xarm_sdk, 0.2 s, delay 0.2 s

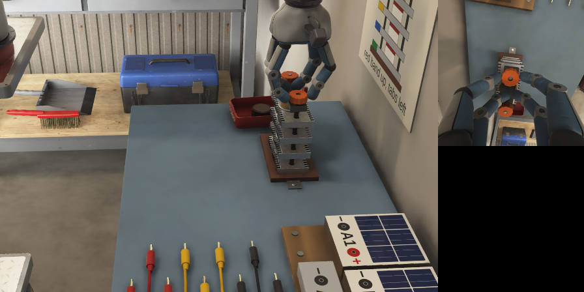R 825 -213 1005, 0 0 -100, -99 -16 0, 30, tips 18 -23 146, 18 23 146, -18 8 147, -18 -8 146. Camera 630 -1082 1455, 7 84 -54, 100 -7 1
arm.set_servo_cartesian([825.3, -213.2, 1004.9, -179.7, 0.1, -80.6])
arm.set_gripper_position(201)
arm.move_thumb(18.1, -23.3, 146.5)
arm.move_index(18.4, 22.6, 145.8)
arm.move_middle(-18.4, 7.9, 146.6)
arm.move_ring(-18.4, -8.4, 146.4)

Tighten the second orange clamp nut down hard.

arm.set_servo_cartesian([812.1, -223.2, 1004.2, -179.8, -0.4, -24.4])
arm.set_gripper_position(285)
arm.move_thumb(18.1, -28.2, 146.5)
arm.move_index(18.4, 29.0, 146.3)
arm.move_middle(-18.4, 24.6, 146.6)
arm.move_ring(-18.4, -25.0, 146.5)
